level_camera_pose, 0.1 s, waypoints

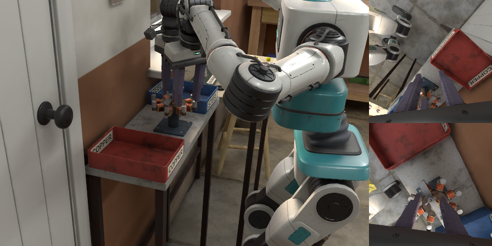R -23 484 1186, 0 100 0, -57 0 82, 46. L 22 426 1008, -4 97 25, -88 8 -46, 42. Base. Camera 619, 2 44 90, 100 -4 0
R494621546500600500443500582046 L506607502496597525412508454042 B500500500

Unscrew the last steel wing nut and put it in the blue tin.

R494621546500600500444500583006 B501500500
